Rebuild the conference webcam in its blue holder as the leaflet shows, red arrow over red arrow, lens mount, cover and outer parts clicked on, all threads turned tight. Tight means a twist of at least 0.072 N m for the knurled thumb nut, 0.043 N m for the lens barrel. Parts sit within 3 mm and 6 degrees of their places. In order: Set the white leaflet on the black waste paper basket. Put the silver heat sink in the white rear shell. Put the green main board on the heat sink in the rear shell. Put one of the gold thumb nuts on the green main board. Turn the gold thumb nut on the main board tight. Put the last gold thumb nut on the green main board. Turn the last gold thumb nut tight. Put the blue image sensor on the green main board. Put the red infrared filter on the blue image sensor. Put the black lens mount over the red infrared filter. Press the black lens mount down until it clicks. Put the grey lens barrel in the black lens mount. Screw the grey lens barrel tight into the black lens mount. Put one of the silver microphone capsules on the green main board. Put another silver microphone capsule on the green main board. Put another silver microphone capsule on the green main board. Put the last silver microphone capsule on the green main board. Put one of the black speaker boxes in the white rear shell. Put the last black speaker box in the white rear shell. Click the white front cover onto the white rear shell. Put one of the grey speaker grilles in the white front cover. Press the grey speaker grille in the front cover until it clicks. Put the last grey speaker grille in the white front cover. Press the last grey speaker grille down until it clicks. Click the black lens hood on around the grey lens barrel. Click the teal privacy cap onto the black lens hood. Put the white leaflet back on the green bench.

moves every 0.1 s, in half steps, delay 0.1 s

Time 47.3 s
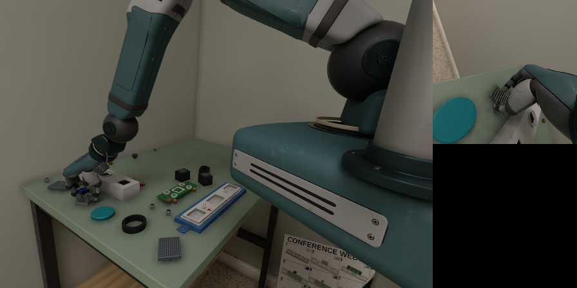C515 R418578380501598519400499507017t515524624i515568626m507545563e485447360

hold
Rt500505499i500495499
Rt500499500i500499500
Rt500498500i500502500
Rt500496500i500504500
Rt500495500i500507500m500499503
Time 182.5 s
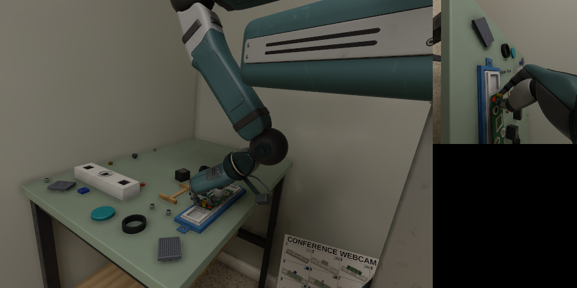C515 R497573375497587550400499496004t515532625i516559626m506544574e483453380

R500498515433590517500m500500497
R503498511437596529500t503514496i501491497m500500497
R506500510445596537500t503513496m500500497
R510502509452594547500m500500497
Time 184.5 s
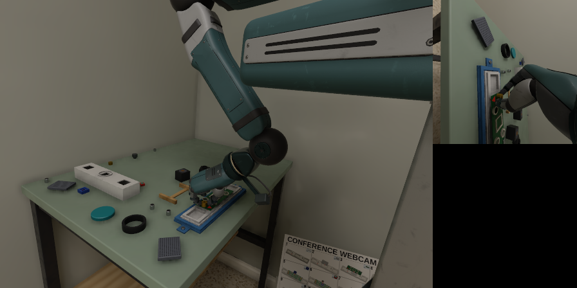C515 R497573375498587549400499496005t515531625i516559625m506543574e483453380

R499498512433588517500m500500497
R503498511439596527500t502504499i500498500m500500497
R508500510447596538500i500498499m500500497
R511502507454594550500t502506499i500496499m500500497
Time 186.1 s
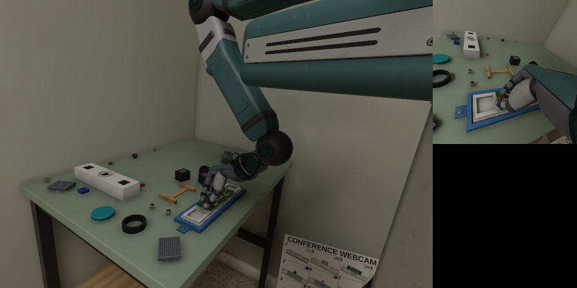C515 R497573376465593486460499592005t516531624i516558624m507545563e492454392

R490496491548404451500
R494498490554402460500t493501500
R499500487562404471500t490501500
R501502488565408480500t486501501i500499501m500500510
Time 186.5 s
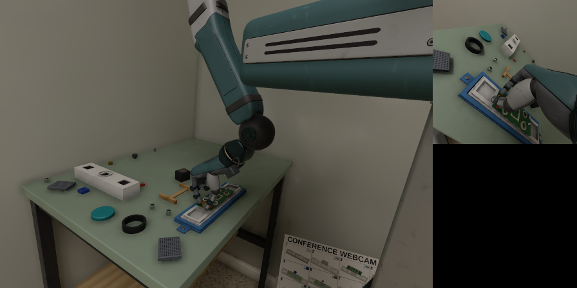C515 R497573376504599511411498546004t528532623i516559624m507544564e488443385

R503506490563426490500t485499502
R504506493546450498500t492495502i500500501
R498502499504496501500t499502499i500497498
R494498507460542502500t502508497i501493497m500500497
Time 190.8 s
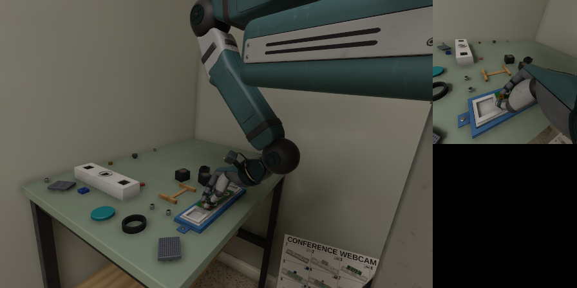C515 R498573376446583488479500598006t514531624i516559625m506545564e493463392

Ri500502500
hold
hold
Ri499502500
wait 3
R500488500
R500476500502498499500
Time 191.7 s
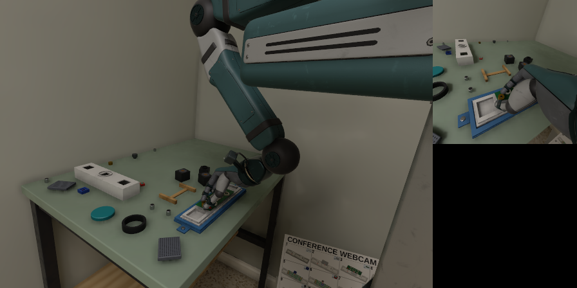C515 R498573376446583488479500598009t514529624i516562625m506545564e493463392

R501480498506490491500i500502500m500500502
R503492497508484486500t501500500m500497504
R503496497511480482500i500502500m500498505
R503498495511476480500m500500503
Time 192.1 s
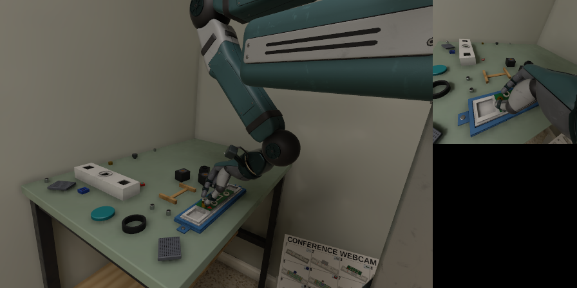C515 R498570376451587488473498596010t514529624i515564625m506544566e493458392

R501498496512474478500t501499500m500500503
R502498494512474478500
R503498495511474480500m500500502
R503498495511474480500m500500502
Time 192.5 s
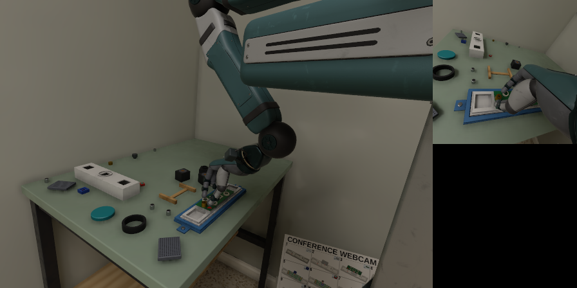C515 R500569375470595490453495588011t515528624i515565625m506542570e492451391

R501498496511474480500m500500502
R503498495511474480500m500500502
R503498495511472482500m500500502
R502498494511472482500
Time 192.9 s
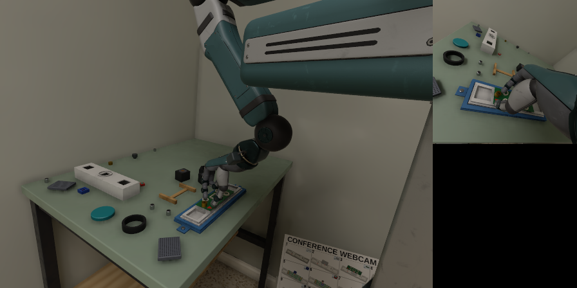C515 R501569374484598493438495578011t515528624i515565625m506542572e491447390

R502498494508474484500m500501502
R503500495508478486500
R503500497507484489500
R501500498503490495500
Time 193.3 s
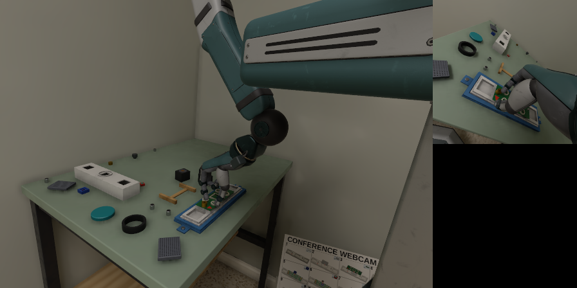C515 R502569373497600499423499564011t515528624i515565625m506543574e490443388

hold
hold
hold
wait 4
R501504502
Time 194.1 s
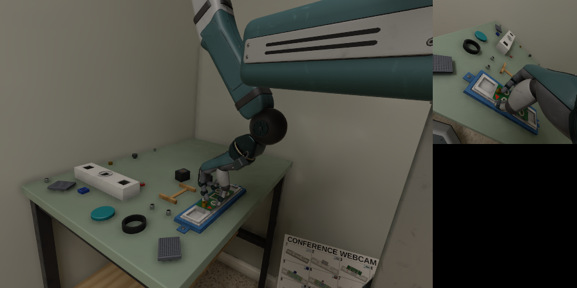C515 R502569373500600500421500561011t515528624i515565625m506543574e489443388

R501508502
R502512501
R502516499
R505520495
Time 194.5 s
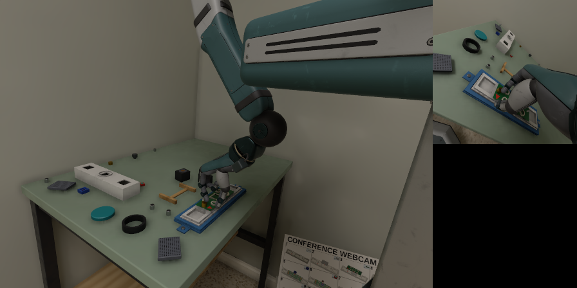C515 R502571373499600501421498561011t515528624i515565624m506543574e489444388

R506524493i500501501
R504524493497498495500
R501524490497496495500i500500502
R499524487497494495500
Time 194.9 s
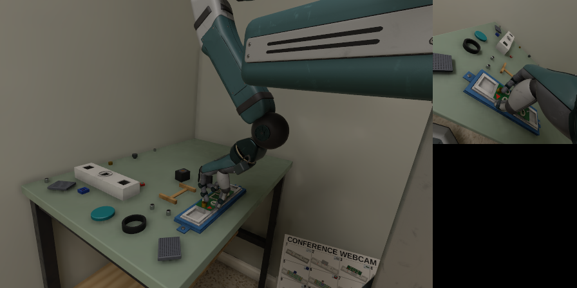C515 R502571373497600502420497560011t515528624i515565624m506543574e489446388

R497524487
hold
hold
hold
R495526486496496493500
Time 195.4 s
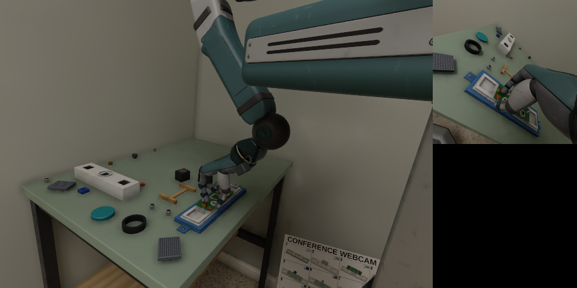C515 R502570373497600503420496559011t515528624i515565625m506543574e489446387

R494526484496494493500
R494524484
Ri501499501
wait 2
R492526483495496495500
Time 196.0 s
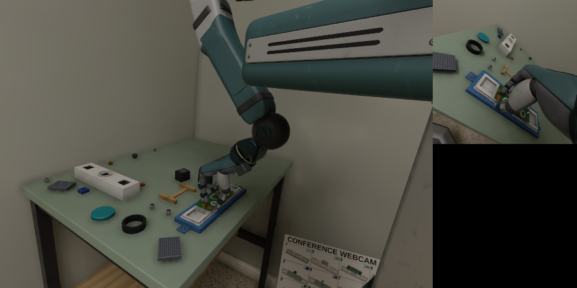C515 R502570372498600503419496558012t515528624i515566626m506543574e488446387

R491526481
R491526481493496494500
Ri502498499
hold
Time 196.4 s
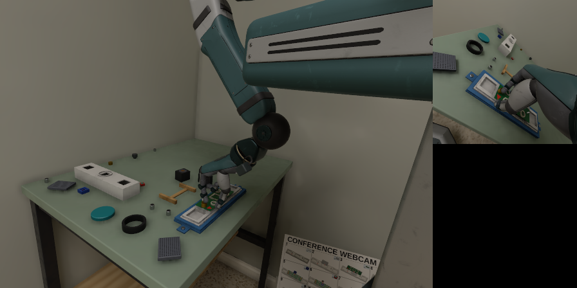C515 R502570372498600503419497558012t515528624i515567626m506543574e488446386

hold
R493514488495498495500i502497500
R495506495495502495500
R496498499i502496500
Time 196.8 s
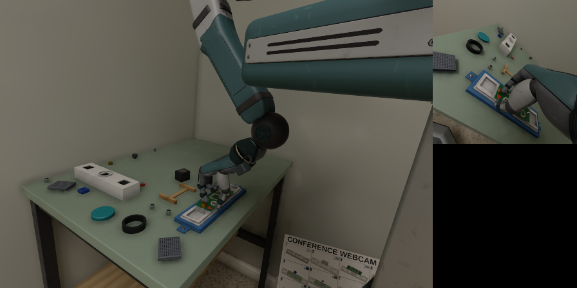C515 R502571372498600502419497558012t515528624i515566625m506543574e488445387

R499490498497502497500
R499490498i501497500
R499496498i499500500
Ri499502500
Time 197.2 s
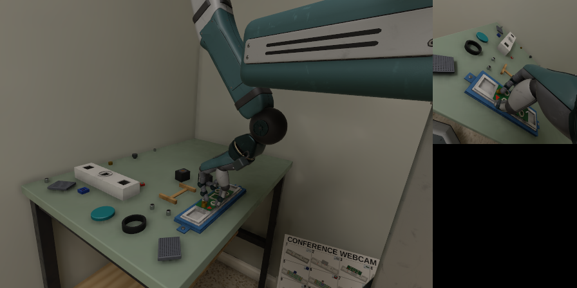C515 R502569372500600501420499560010t515528624i517563625m506543574e489442387

Ri499502500
R498500501
R490494506499502502500
R479488515498504501500
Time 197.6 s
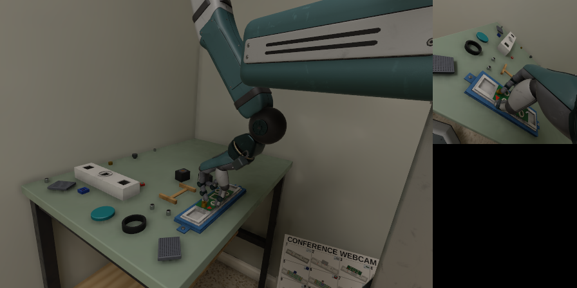C515 R501569373500600500420500560011t515528624i516565625m506543574e489442387

R460492533497508503500
R442500547496512507500t500498500i500503500
R427504557494516509500
R422506562494516509500
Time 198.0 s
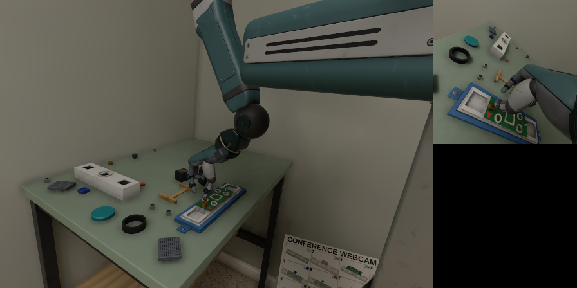C515 R491568380496600498424498565013t515527624i516566625m506543574e490435387

R419506563493516511500i499501500
R419504565493516511500
R420504566493514511500
R420506566493514511500
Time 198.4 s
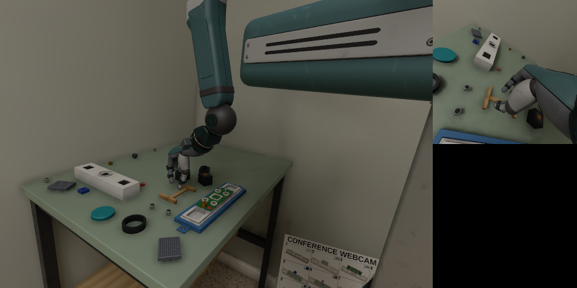C515 R471569396487599493434497575014t515526624i515568625m506543574e492431387

R420506566493514511500
R420506566493514511500
R421504564493514511500
R420504566495514511500
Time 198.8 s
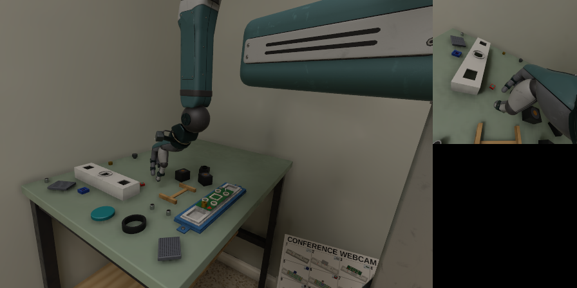C515 R455570408480597490442497581014t515526624i515568625m506543574e492433388

R420506566495514511500
R421506564493514511500
R421504564493514511500
R421504564493514511500
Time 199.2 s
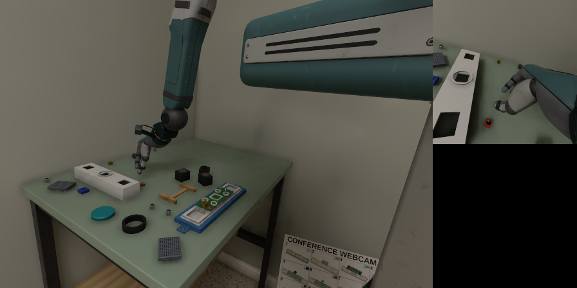C515 R437571422471595487451497587014t515526624i515568625m506543574e491439389

R420506566495514511500
R422506566494514513500
R423506564495514511500
R426506561493512511500
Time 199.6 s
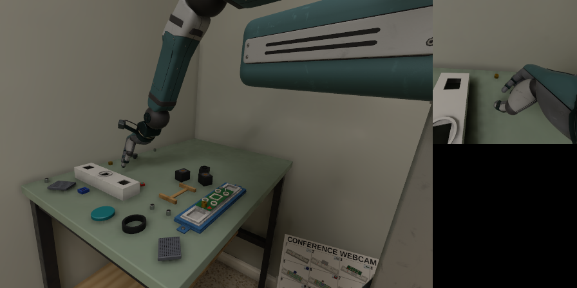C515 R417573437461591485461499592014t515526624i515568625m506543574e490453390

R434506553496510509500
R447504544496508509500
R467506531498506508500
R483508518499504504500
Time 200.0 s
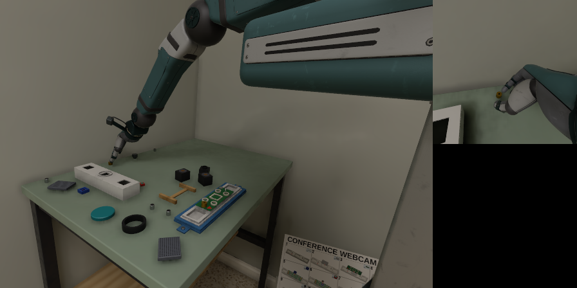C515 R405574447456588484467500594014t515526624i515568625m506543574e491468389

R494506509
R499504504
hold
hold
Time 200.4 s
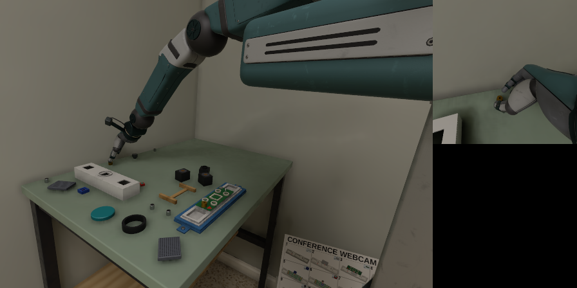C515 R404575448455588484468500595014t515526624i515568625m506543574e492471388

R500500500
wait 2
R495510505
R492518508
R496520507
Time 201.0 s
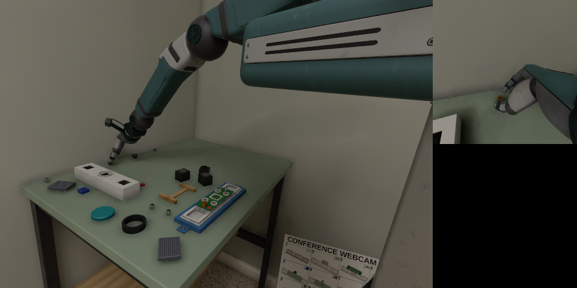C515 R403577449455588484468500595014t515526624i515568625m506543574e493477388

R499516502
R500510500
hold
hold
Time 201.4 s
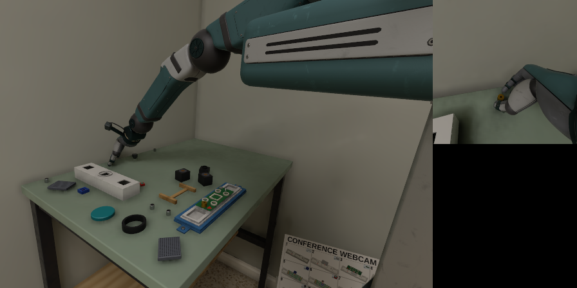C515 R403579449455588485468500595014t515526624i515568625m506543574e494481387

Rt500505500i501495500
Rt500501500i500499500
Rt500506499i501495499m500500499
Rt500510498i501491498m500500497
Rt500510498i501490498
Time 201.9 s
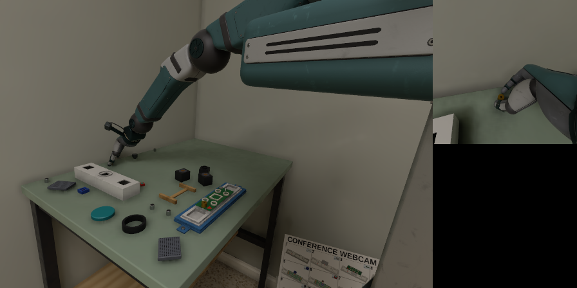C515 R403579449455588485468500595009t516529624i516564625m506543574e494481387

Rm500500497
Rm500500497
Rt499502500i500499500m500500497
Rt499501500m500500497
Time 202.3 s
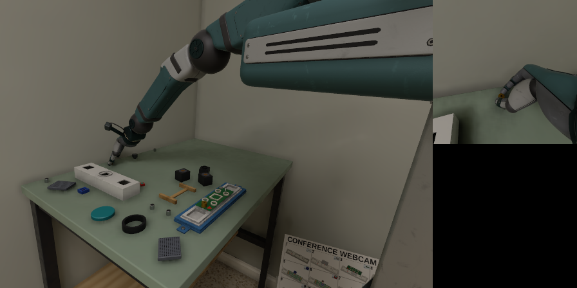C515 R403579449455588485468500595003t516533623i516559624m507544570e494481387

Rm500500497
Rt499502499i500498499
R500496500t499504499i500496499m500501498
R500478500t500505499i501495499m500501498
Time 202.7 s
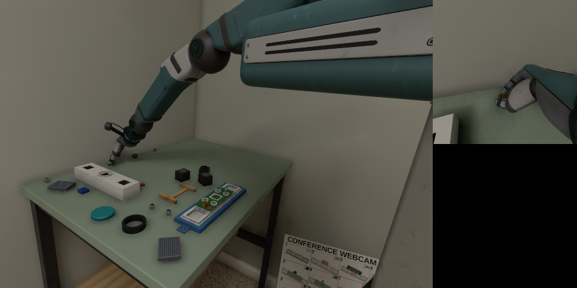C515 R403579449455588485468500595003t516533623i516560624m507544567e494481387

R502456501t500502500i500498500
R512448495i500497499
R528454489500502500500i500498499m500500501
R554472477t501504499i501496499
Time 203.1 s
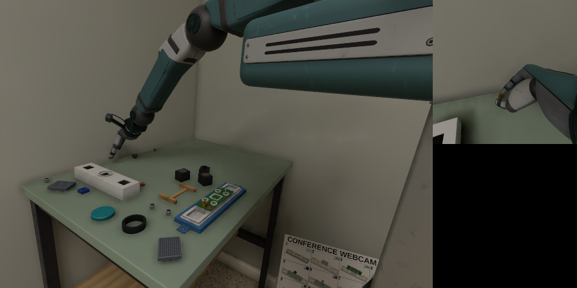C515 R405570448455588485468500595004t515533624i516560625m507545565e491468389

R575490466500504500500t501506499
R592498458500504500500i501495499m500500499
R599500456498506499500t501507498i501493498m500500498
R601500454498506499500i501492498
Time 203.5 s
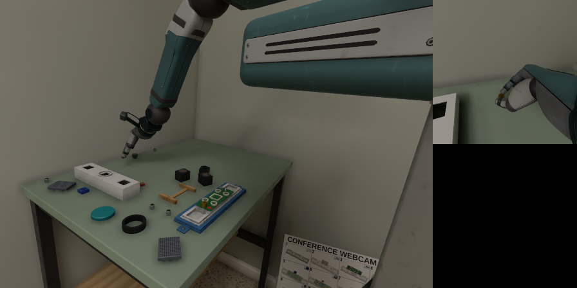C515 R425568440453588487472499596003t516534624i516560625m507545565e493446392

R601502454499506498500t501508497i501491497m500500498
R603502455499506498500
R601502454500506500500t500509498i501491497
R602502452500508500500
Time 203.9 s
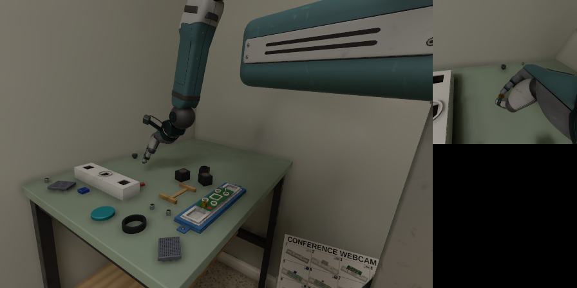C515 R447567430453588489476499597003t516534624i516559625m507545563e496438395

R603502455498508499500
R601504454498508499500
R601504454500510500500
R603502455500510500500
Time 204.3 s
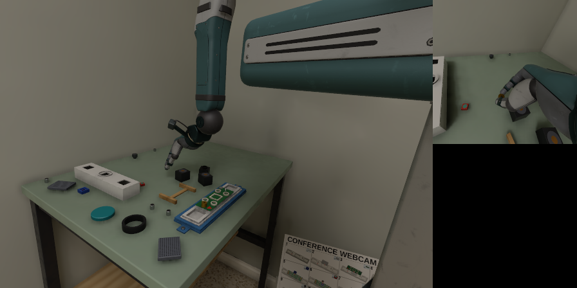C515 R469568420452588492483499599003t515534624i516559625m507545563e500435398

R602502457498512499500
R601502456498514499500
R601502454500514500500t502510497
R603502455500516500500
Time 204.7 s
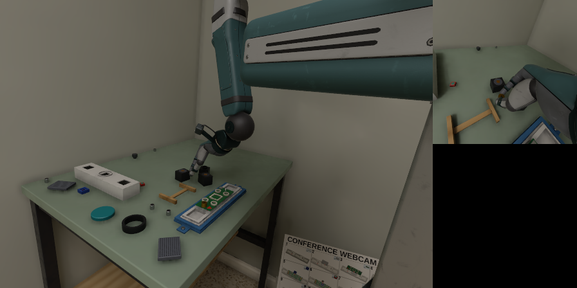C515 R491567410452588497493500600003t515534624i516559625m507545563e506438404

R601504456500518500500
R591504460500518500500
R573504468500516500500
R549508480500512500500
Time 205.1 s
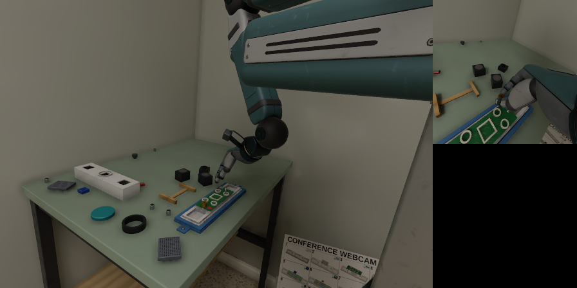C515 R510568402452588503505500600003t516534624i516559625m507545563e515447410

R528514489t501508498i501493498
R511512497t500504499i500496499
Rt500503499i500497499m500500502
R502500501500500500500
